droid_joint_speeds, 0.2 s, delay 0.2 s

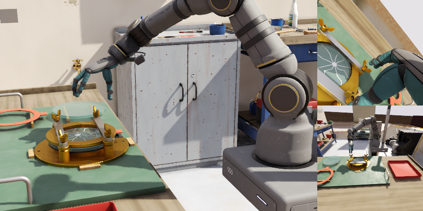R joints 41 27 -16 92 66 50 -94, 460 -341 145, 20 0 -98, 98 1 20, 81, tips 13 -7 104, 18 85 105, 3 89 105. Torso joints 530. Base. Camera 636 885 476, -27 -92 -29, -96 29 -1

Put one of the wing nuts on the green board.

[-0.04, 0.06, -0.05, -0.09, -0.14, 0.04, 0.14, 0.45, 0.000, 0.040, 0.001, -0.001, -0.041, 0.000, 0.000, -0.037, 0.000, 0.000, 0.000, 0.000, 0.00]
